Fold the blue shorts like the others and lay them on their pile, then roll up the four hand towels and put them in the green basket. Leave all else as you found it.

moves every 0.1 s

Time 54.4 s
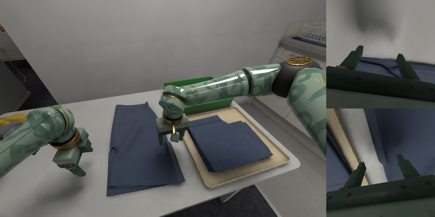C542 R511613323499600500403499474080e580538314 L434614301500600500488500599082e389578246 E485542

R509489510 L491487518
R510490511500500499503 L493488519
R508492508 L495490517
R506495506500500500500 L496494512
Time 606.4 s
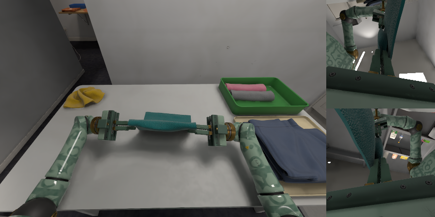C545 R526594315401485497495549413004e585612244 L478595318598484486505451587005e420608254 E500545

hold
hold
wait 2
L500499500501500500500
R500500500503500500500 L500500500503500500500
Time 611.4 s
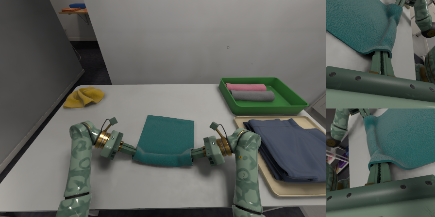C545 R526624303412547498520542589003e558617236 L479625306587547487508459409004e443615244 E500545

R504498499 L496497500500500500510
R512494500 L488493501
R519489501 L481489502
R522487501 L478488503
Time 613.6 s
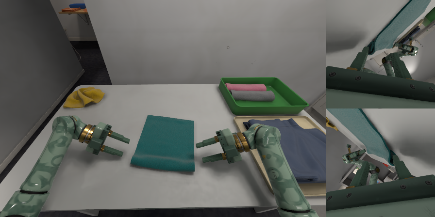C545 R539617303412547497540570441055e593611235 L467618308587547487546429553055e409607245 E500545

R500499499454526498500 L500499500454475506500
R500500499453525499500 L500499500454475506500
R501500500453525499500e518490502 L500500500454475507500
R501499500456523499500 L500499499457476506500
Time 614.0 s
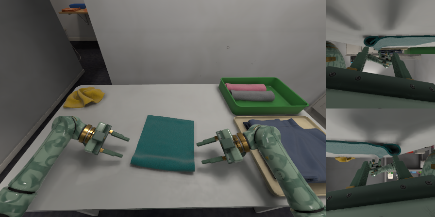C545 R539617303412547497509512401055e602607235 L467619308587547487522487597055e401602246 E500545

R500499500473515499500 L499499499473485504500
L499500500490495501500
R500500499499501500500 L500500500
hold
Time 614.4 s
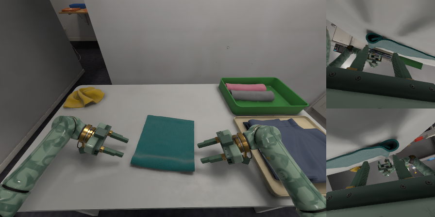C545 R539617303412547498496487401055e604605235 L466619308588547487508512599055e398600246 E500545

hold
hold
R500499500481509499500 L500499500482490503500e496497501
R500499500463519499500 L500499500463480505500
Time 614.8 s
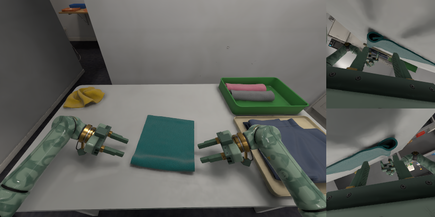C545 R539617303412547497487469406055e605604235 L467618308587547487498530595055e398600246 E500545

R501500500456524498500e515489502 L500499500456476506500
R501500499455524498500 L500499500456476506500
R500499499455524498500 L499500499456476506500
R500500500456524498500e514488503 L499500500456476506500
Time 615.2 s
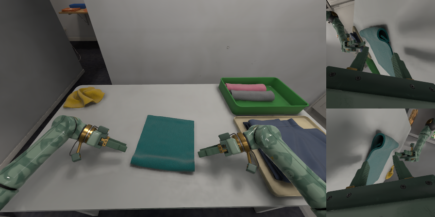C545 R539617303412547497459421454055e612599237 L467619308587547487466579551055e392594248 E500545

R500500500456524499500 L500499500456476506500
R500499499455524499500 L500499500456476506500
R501499499455524498500 L500499499456476506500
R501500500456524498500e511488504 L500499499455476506500
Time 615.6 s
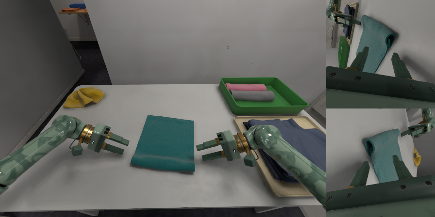C545 R539617303412547498454416528055e618593239 L467618308587547487452585478055e387588250 E500545

R500499500456524499500 L499499500455476506500
R500499499455524499500 L499500500456476506500
R500499500455524498500 L500500499456477506500
R501500500456524498500 L500499499456476506500
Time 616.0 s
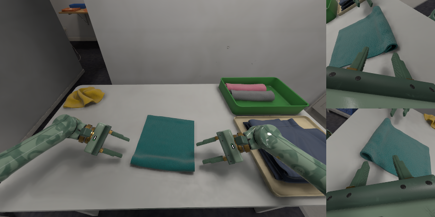C545 R539617303412547498474457586055e623587241 L467618308588546486464544418055e384582253 E500545

R501500499456524498500 L500499500456476507500
R500500499458523498500 L500499500459478506500
R500499500474515499500 L500499500474486503500
R500499500491505500500
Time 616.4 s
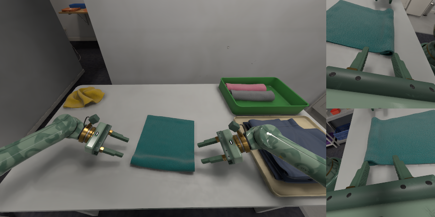C545 R539617303412547498500503600055e626582243 L467618308588546486486497401055e382578254 E500545

hold
hold
R498501494501502501500e500503492 L501502496
R495503488501504502500 L503504492501500499500
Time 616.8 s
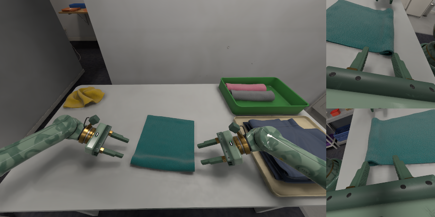C545 R538618302411546500501503600055e626583242 L467619307588546486486498401055e382578254 E500545

R492506482502506502500 L506506489501499498500
R491508481502507503503 L509508488501499498503
R491508483502507503500 L512509488501500497500
R490508488502506503500 L515509491502500497500
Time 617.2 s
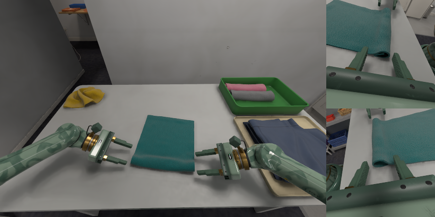C545 R534621295410543510511500599058e627584234 L471623303590543488487500401058e382580251 E500545

R485509493502503503500 L518509493501500497500
R480510497501501503500 L520509494
R481508501500500502500 L518507496500500498500
R486506502 L513504498
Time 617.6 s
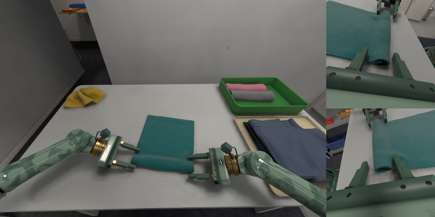C545 R527625294409539512513500599058e623589232 L479626300591540488487501401058e385585251 E500545

R493503501 L507502499
hold
L500500499
hold
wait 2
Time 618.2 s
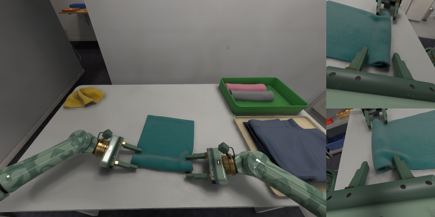C545 R526625294409539512513500599058e622591233 L480626300591540488487501401058e386586252 E500545

R500497502
R500495505500500501497 L500500500500500500497
R500496504
R500498501500500500492 L500499500500500500492
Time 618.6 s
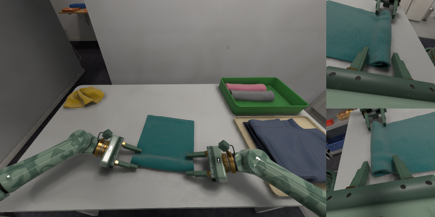C545 R526624296409539512513500599047e622591234 L480626300591540488487501401047e386586252 E500545

R500501499 L500500499
R500503499500500500490 L500500499500500500490
R500504500
R500503500500500500497 L500500500500500500497
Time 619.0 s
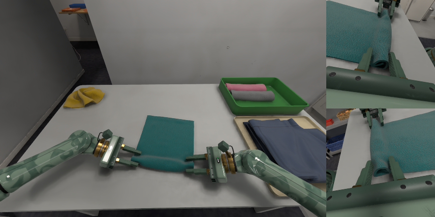C545 R526625296409539512513500599034e621591234 L480627300591540488487501401034e386586252 E500545

hold
hold
R500501500500500500490 L500500500500500500490
hold
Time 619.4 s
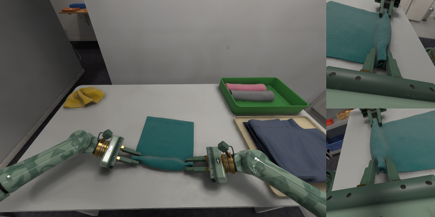C545 R526626296408538512513500599024e621591234 L480627300591540488487501401024e386586252 E500545

hold
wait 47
R500500499500500499490 L500500499500500500490
hold
hold
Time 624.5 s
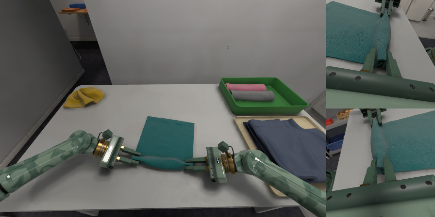C545 R526626296409539512513499599016e621591234 L480627300591540488487501401024e386586252 E500545

R500501500500500500497 L500499500
hold
L500500500500500500497
hold
hold
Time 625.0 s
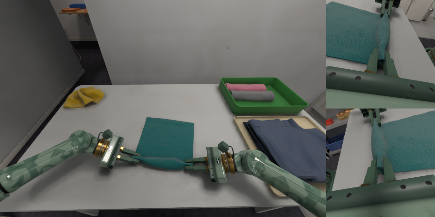C545 R526626296409539512513499599014e621591234 L480627300591540488487501401014e386586252 E500545

R500500500500500500493 L500500500500500500493
R500500500500500500493 L500500500500500500493
R500501500500500499494 L500500500500500500495
R500501500500500499494 L500500500500500500495
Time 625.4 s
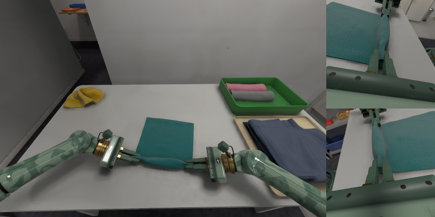C545 R526625296409539512513499599009e621591234 L480627301591539488487500401011e386586252 E500545

R500501500500500500495 L500500500500500500495
R500501500500500500495
R500501500500500499495
hold
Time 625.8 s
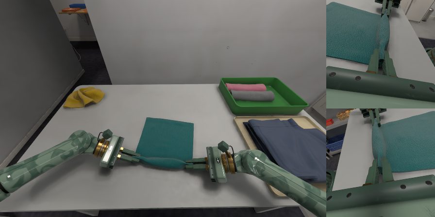C545 R526625296409539512513499599009e621591234 L480627301591539488487500401010e386586252 E500545

hold
R501491502501499499500 L500489501501499501500
R502480504503498499500 L499478504503499501500
R503472507507497499500 L499472507507499499500e494493499
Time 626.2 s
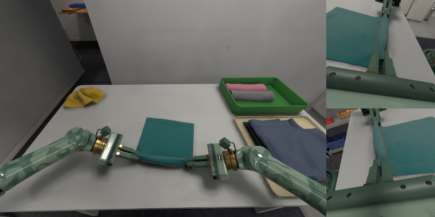C545 R526620297409539511511496599007e622589235 L480621302591541491488503401010e385584252 E500545

R503471509510497500500 L499471508511500497500
R502475510513497501500 L500475508514501496500
R501479510516497503500 L500479509515501494500
R500483510517497504500 L499483509516501493500
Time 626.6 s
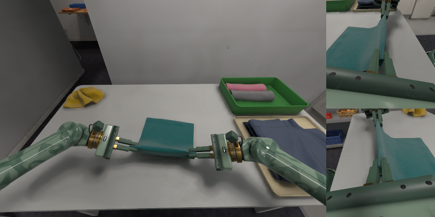C545 R527610301407535515507476597007e624587237 L480611305594535498488524404009e383583250 E500545

R500485510517497504500e493510495 L499485508516501493500
R500487510517497504500 L500486508516501494500
R500488509517497504500 L500488508516501494500
R500489508517498504500 L500489507516502493500
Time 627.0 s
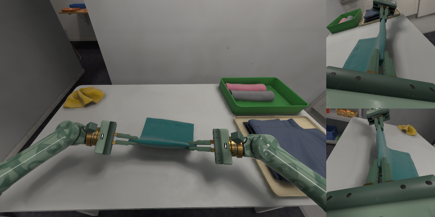C545 R527604305405525518505453588007e621592235 L480605309597526503490547412009e384586248 E500545

R500490507517498503500 L499490506516502493500
R500491507518498502500 L500491506517501495500
R500491507518498501500 L500492506517500497500
R500492507518498500500 L500492505517500498500
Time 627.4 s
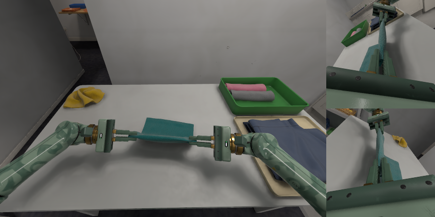C545 R527601308404518521503432573007e617596234 L480602312598518507493568427009e387590246 E500545

R500492507518499500500 L500492505517500498500
R500493506517499500500 L500492505517500498500
R500493505517498500500 L500492505518500498500
R500492505518498500500 L500493505518501499500
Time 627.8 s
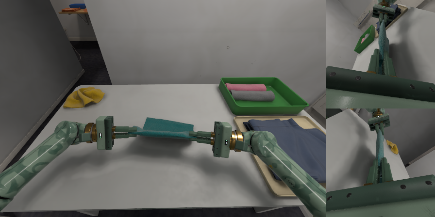C545 R527598311403513522502416554007e613599234 L480598314599513511495585447009e389593245 E500545

R500492506518499500500 L499493505517501499500
R500494506517499500500e486511499 L499493504517500498500
R500494505517499500500 L500494503517500498500
R500494504518498500500 L500495503517501498500
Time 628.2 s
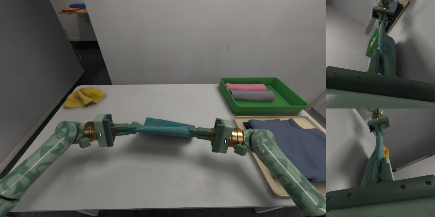C545 R527595313403507523501405530007e608603234 L479596316599507513497595470009e393597244 E500545

R500495504518498500500 L500495504517501498500
R500496505518499500500 L500496503517500498500
R500496504518499500500 L500496502517500498500
R501497503517499500500 L500497502518500499500
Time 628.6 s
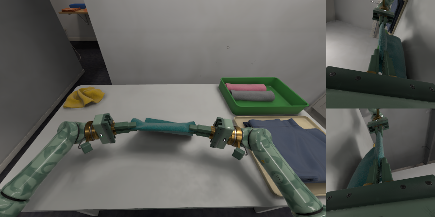C545 R527593315403501522500400504007e603606235 L480594317599501514500600495009e398601243 E500545

R500498503517498500500 L500498502518500499500
R500498503518499500500 L500499501517500499500
R500498503517499500500 L500498501516499500500
R500499501510499500500 L500498501510499500500
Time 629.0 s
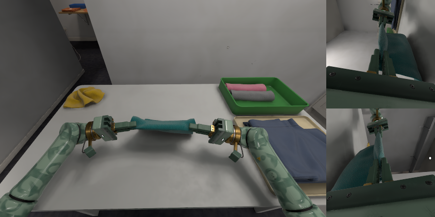C545 R527593317402496520500402480007e598609236 L480594318599497515500598520009e402604242 E500545

hold
hold
L500500499
hold
hold
hold
hold
R501499500
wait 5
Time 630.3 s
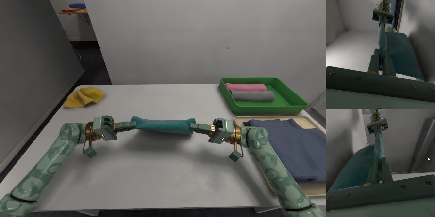C545 R527593317402496520500402480007e598609236 L480594318599496515501598520009e403605242 E500545

R500499500508500500500 L499499500508500500500
R500499502515500499500 L499498501515500500500
R500499503518499499500 L500498501517499500500
R501498502518499500500 L500499501518499500500
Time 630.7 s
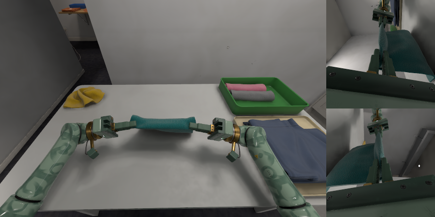C545 R527592318402493518499408460007e595610237 L480593319599493515501592540009e406606241 E500545

R501498502518499500500e486505504 L500499501518499500500
R500499502518499500500 L500498500517500500500
R499499502518499500500 L500499500517500500500
R500498502518499500500 L499499501518499500500
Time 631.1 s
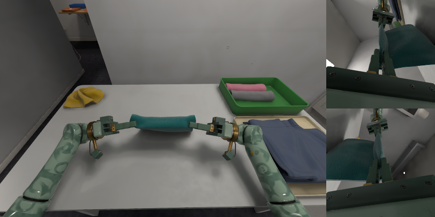C545 R527592319402488514500422438007e589612239 L480593319599489513500578562009e410609242 E500545

R501499501517500499500 L500499500518499500500
R500499501517500500500 L500499500517500500500e513505502
R500499501518499500500 L500499500517500500500
R500499501518499500500 L500499501517500500500
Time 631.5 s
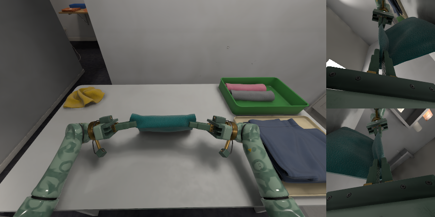C545 R527592320402486510500441420007e586612242 L480593319598486511500560580008e415611242 E500545

R501499501517500500500 L500500500517500500500
R500499501517500500500 L499500500518500501500
R500499501518499500500 L499499500518500501500
R500500500518499500500 L500499500517500500500
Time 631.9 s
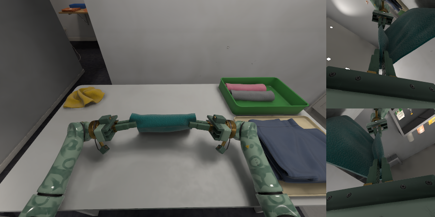C545 R527592320401484505501463407007e583612244 L479593320598484507500537593008e419611244 E500545

R501500500518500500500 L500500499517500500500
R501500500518500500500 L500500499518499500500
R500500500517499500500 L499500500518499500500
R500500500517499501500e491499507 L500500500517500501500
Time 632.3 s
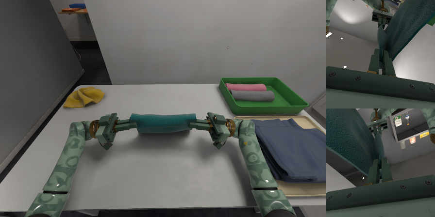C545 R527592320402483500502488401007e581612247 L480593320598482503499511599008e422612246 E500545

R500500500518500501500 L500500499517500501500
R500500500518500500500 L499500499517500500500
R500501500517499500500 L500501499518500500500
R501501500517499500500 L500501499518500501500
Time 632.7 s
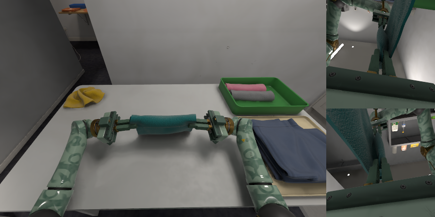C545 R527593321402483495502514401007e577612250 L480594320598482499498485599008e425612248 E500545

R501501500518500501500 L500501499517499501500
R500501500518500501500 L500501499517499501500
R500501500518499500500 L499501499518500501500e508500505
R500501500517499500500 L499501499517500501500
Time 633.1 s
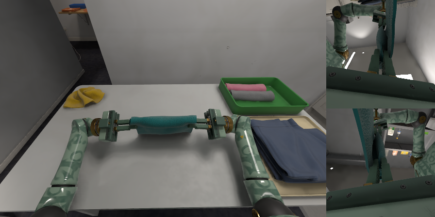C545 R527593321402484490503540408006e576611253 L479594319599484495498460592008e427612250 E500545

R500501499513500500500 L500501499513500500500
R500501499509500500500 L500501499509500500500
R501500499505500500500 L500500500505500500500
L500500500
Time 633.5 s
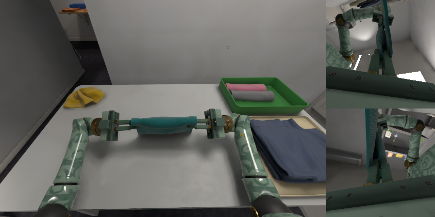C545 R527594321402485488503549413006e575610254 L480595319599484494497450587008e429612251 E500545

R501499499501500500500
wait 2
R500500500
R500500500501500500500 L499500499501500500500
R500500499504500500500 L499500499504500501500
R500500499508500500500 L499501499508500501500
